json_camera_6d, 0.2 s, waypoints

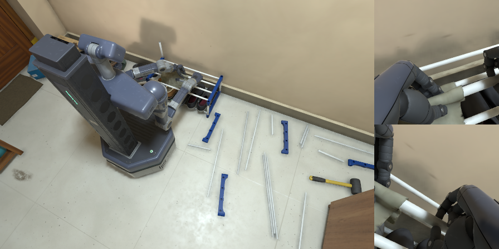R 75 -349 1707, 19 11 98, 40 -91 2, 2, tips 17 34 106, 19 58 107, 6 45 63, -10 43 56, -22 42 51. L -24 -388 1731, 49 60 64, -44 80 -41, 5, tips 14 -33 126, 21 -57 127, 4 -50 125, -12 -47 122, -29 -51 110. Base. Camera 1586, -5 -48 -88
{"right": {"position": [0.075, -0.349, 1.707], "rotation": [-0.894, -0.389, 0.221, 0.403, -0.915, 0.021], "gripper": 0.002, "thumb": [0.017, 0.034, 0.106], "index": [0.019, 0.058, 0.107], "middle": [0.006, 0.045, 0.063], "ring": [-0.010, 0.043, 0.056], "little": [-0.022, 0.042, 0.051]}, "left": {"position": [-0.024, -0.388, 1.731], "rotation": [0.751, 0.081, -0.655, -0.441, 0.800, -0.407], "gripper": 0.005, "thumb": [0.014, -0.033, 0.126], "index": [0.021, -0.057, 0.127], "middle": [0.004, -0.050, 0.125], "ring": [-0.012, -0.047, 0.122], "little": [-0.029, -0.051, 0.110]}, "base": [0.000, 0.000, 0.000]}

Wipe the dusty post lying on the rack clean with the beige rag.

{"right": {"position": [0.083, -0.346, 1.704], "rotation": [-0.894, -0.387, 0.226, 0.404, -0.914, 0.029], "gripper": 0.000, "thumb": [0.020, 0.053, 0.096], "index": [0.023, 0.039, 0.094], "middle": [0.006, 0.045, 0.063], "ring": [-0.010, 0.043, 0.056], "little": [-0.021, 0.041, 0.051]}, "left": {"position": [-0.022, -0.386, 1.730], "rotation": [0.752, 0.081, -0.654, -0.441, 0.800, -0.407], "gripper": 0.000, "thumb": [0.016, -0.052, 0.121], "index": [0.020, -0.044, 0.123], "middle": [0.004, -0.047, 0.124], "ring": [-0.012, -0.046, 0.122], "little": [-0.028, -0.049, 0.109]}, "base": [0.000, 0.000, 0.000]}
